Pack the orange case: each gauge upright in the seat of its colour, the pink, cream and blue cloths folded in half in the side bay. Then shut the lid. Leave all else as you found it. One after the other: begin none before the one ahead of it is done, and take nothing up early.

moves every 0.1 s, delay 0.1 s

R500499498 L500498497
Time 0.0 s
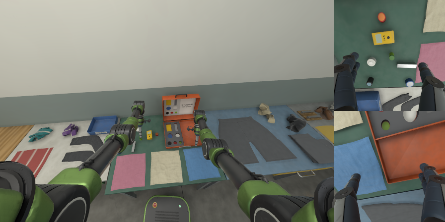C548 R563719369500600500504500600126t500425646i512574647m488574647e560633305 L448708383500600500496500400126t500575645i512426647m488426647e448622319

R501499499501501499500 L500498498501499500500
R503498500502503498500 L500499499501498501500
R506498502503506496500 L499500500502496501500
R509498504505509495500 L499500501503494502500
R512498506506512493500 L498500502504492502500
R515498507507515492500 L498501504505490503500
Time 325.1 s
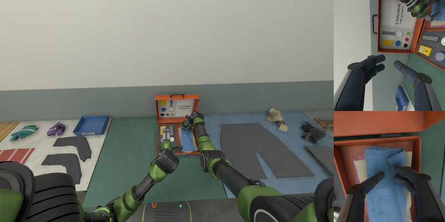C548 R547717385515597517599484503019t500481645i512517647m488517647e556641292 L499649336496521598501598479018t500518645i512483647m488483647e441658237

R499499498496501492500
R499501498497501493500
R499502498
R499503499499500497500
R500503499 L500499499
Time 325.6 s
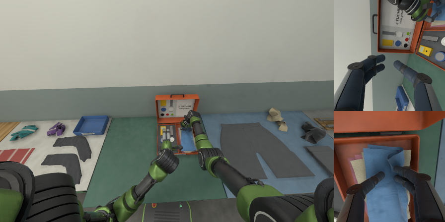C548 R546717385525596512597474503019t500481645i512517647m488517647e554639294 L499649336496521598501598479018t500518645i512483647m488483647e441658237

R500503499
R500503499
hold
R499502499
Rt500501500
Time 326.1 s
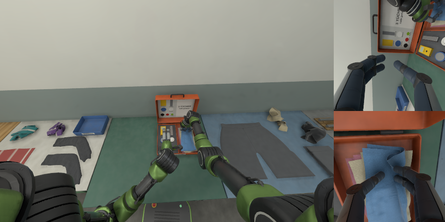C548 R546718385526596512596473503019t500481645i512517647m488517647e553638295 L499649336496521598501598479018t500518645i512483647m488483647e441658237

hold
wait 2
R499499498
R497499498t500499501
R495499497
R494499497
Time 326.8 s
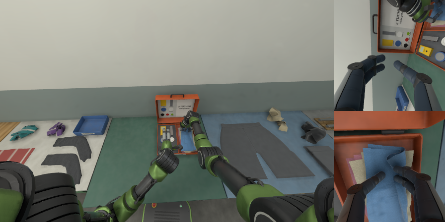C548 R546719384526596512596474503017t500483645i512517647m488517647e553638295 L499649336496521598501598479018t500518645i512483647m488483647e441658237

R494499497t500498500
R494500497
R494500497
R493500497
R493499497
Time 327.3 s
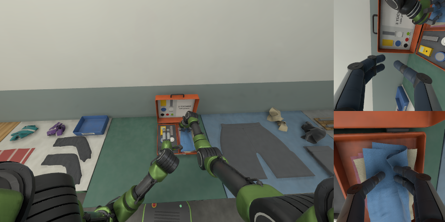C548 R544719384526596512596473503018t500482645i512517647m488517647e552639294 L499649336496521598501598479018t500518645i512483647m488483647e441658237

R493499497t500498501
R494499498
R494499498
R494499498t500498501
R493499497t500497501
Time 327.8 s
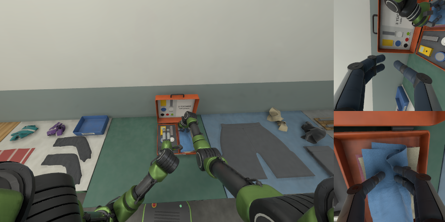C548 R541719383526596512596473503018t500482645i512517647m488517647e551639293 L499649336496521598501598479018t500518645i512483647m488483647e441658237

R493500497
R494500497
hold
hold
hold
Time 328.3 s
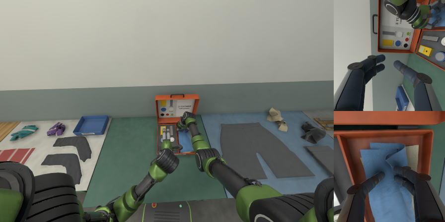C548 R539719383526596512596473503018t500482646i512517647m488517647e550640293 L499649336496521598501598479018t500518645i512483647m488483647e441658237

hold
R502498499501500500500t500489500i500508500m500508500
R505496500503500501500t500478499i500516500m500517500
R508495502504500501500t500468498i500522500m500522500
R511496504505500501500t500470498m500517500
R513498505505500500500t500477498
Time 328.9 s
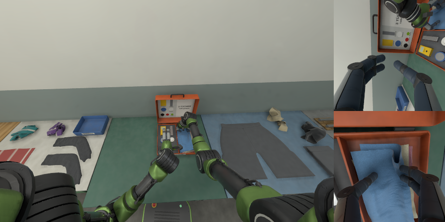C548 R540718383525596514597474503055t500461645i512534647m488534647e551641291 L499649336496521598501598479018t500518645i512483647m488483647e441658237

R515499505505500500500t500485498
R517499505504500500500t500492499
R519499504t500498500
R520499504t500504501
R521498503t500508502
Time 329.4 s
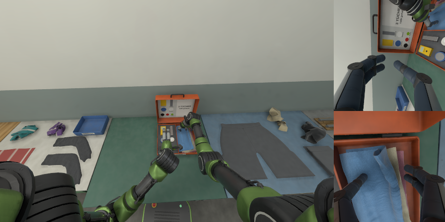C548 R547717386524595519597475502079t500444643i512540647m488540647e554642290 L499649337496521598501598479018t500518645i512483647m488483647e442658237

R521497502t500510502
R521497501t500510502
R520496500t500509501
R520496500
R520495500
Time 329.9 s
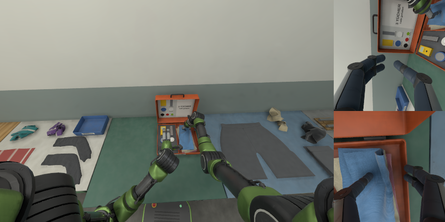C548 R555716386525595519597475501065t500457645i512540647m488538646e557642290 L499649336496521598501598479018t500518645i512483647m488483647e441658237

R520495500
R518494500m500501500
R516494499
R514494499
R513494499
